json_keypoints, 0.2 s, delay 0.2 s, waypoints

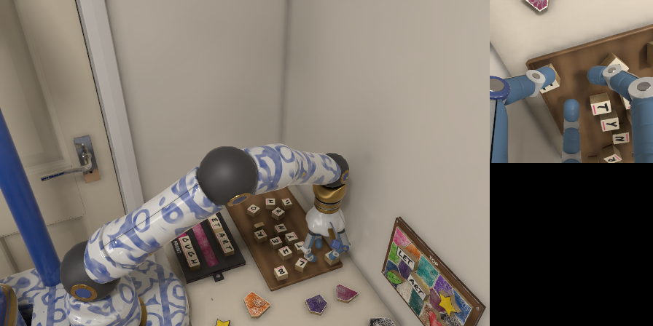R 571 77 52, -1 -4 -100, -78 63 -2, 38, tips 0 -27 146, 23 14 147, -23 13 147. Camera 203 -620 934, 19 76 -62, 97 -25 -1
{"arm": {"points": [572.5, 81.0, 171.9, 593.8, 58.4, 52.5, 549.0, 94.6, 51.6], "thumb": [0.0, -26.9, 146.1], "index": [23.4, 13.7, 147.0], "middle": [-22.8, 13.3, 147.0]}}

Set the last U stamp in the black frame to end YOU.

{"arm": {"points": [591.4, 74.7, 166.0, 612.0, 53.7, 46.2, 570.5, 93.0, 45.8], "thumb": [0.0, -27.0, 146.1], "index": [23.2, 13.7, 147.0], "middle": [-22.7, 13.3, 147.0]}}
